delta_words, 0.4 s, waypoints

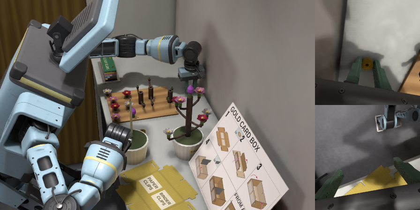R -162 1104 1043, -20 98 -1, -6 0 100, 110. L 157 1168 1681, 0 100 0, -97 0 -24, 26. Base. Camera 1183, 0 60 80, 100 0 0

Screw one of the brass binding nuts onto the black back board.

L up 7 close 10 B500500500
